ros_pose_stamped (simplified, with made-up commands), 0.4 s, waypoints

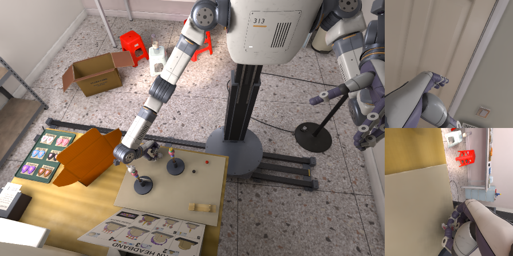R 361 -455 22, 11 63 -77, -97 -9 -21, 0, tips 18 37 105, 20 52 107, 6 44 69, -10 40 61, -21 39 55. L 571 42 678, 42 -78 -46, -91 -34 -25, 96, tips 15 12 123, 21 -106 124, 4 -106 125, -13 -107 122, -28 -104 102. Base. Camera 833 -199 1032, -54 -8 -84, -7 100 -5
right_pose: {position: {x: 0.3606, y: -0.4549, z: 0.0220}, orientation: {x: -0.717, y: 0.610, z: 0.173, w: 0.291}}
right_gripper: {position: 0.0000}
right_thumb: {thumb_x: 0.0179, thumb_y: 0.0366, thumb_z: 0.1055}
right_index: {index_x: 0.0196, index_y: 0.0516, index_z: 0.1073}
right_middle: {middle_x: 0.0062, middle_y: 0.0437, middle_z: 0.0686}
right_ring: {ring_x: -0.0100, ring_y: 0.0398, ring_z: 0.0612}
right_little: {little_x: -0.0213, little_y: 0.0394, little_z: 0.0554}
left_pose: {position: {x: 0.5710, y: 0.0416, z: 0.6778}, orientation: {x: 0.665, y: -0.538, z: 0.477, w: 0.201}}
left_gripper: {position: 0.0960}
left_thumb: {thumb_x: 0.0150, thumb_y: 0.0120, thumb_z: 0.1231}
left_index: {index_x: 0.0211, index_y: -0.1057, index_z: 0.1242}
left_middle: {middle_x: 0.0040, middle_y: -0.1062, middle_z: 0.1253}
left_ring: {ring_x: -0.0126, ring_y: -0.1069, ring_z: 0.1215}
left_little: {little_x: -0.0282, little_y: -0.1044, little_z: 0.1022}
base: {forward: 0.0000, left: 0.0000, turn_left: 0.000}

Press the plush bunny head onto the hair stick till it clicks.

right_pose: {position: {x: 0.3534, y: -0.4632, z: 0.0271}, orientation: {x: -0.754, y: 0.584, z: 0.138, w: 0.265}}
right_thumb: {thumb_x: 0.0178, thumb_y: 0.0406, thumb_z: 0.1045}
right_index: {index_x: 0.0196, index_y: 0.0476, index_z: 0.1053}
right_middle: {middle_x: 0.0063, middle_y: 0.0437, middle_z: 0.0644}
right_ring: {ring_x: -0.0100, ring_y: 0.0408, ring_z: 0.0576}
right_little: {little_x: -0.0212, little_y: 0.0406, little_z: 0.0523}
left_pose: {position: {x: 0.5707, y: 0.0416, z: 0.6777}, orientation: {x: 0.665, y: -0.538, z: 0.477, w: 0.201}}
base: {forward: 0.0000, left: -0.0001, turn_left: 0.000}
